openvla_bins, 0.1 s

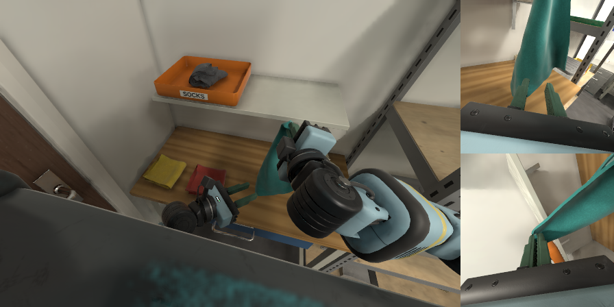R 143 -53 419, 9 -58 81, -30 76 57, 3. L 54 111 539, 85 -22 48, 49 64 -58, 30. Base. Head 15 47. Camera 1443, 0 -68 -73

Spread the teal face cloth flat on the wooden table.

125 125 130 128 128 128 8 128 128 128 128 128 128 70 128 128 128 128 128
